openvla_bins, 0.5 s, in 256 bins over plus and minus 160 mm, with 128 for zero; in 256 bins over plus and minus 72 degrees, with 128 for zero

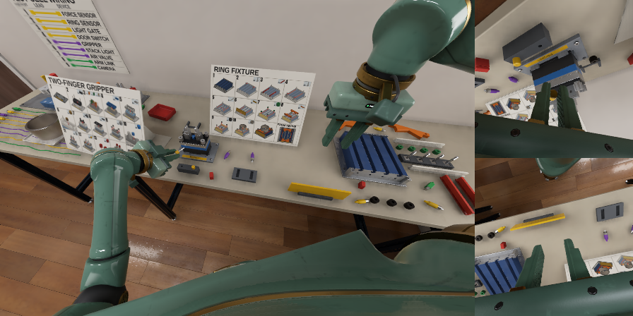R 221 -38 353, 0 61 80, -98 -15 12, 31. L -228 -14 569, 33 -17 93, -63 -77 8, 12. Base. Camera 553, 0 -61 -80

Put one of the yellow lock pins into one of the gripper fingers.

128 128 128 128 128 128 71 130 122 137 115 121 82 0 128 128 128
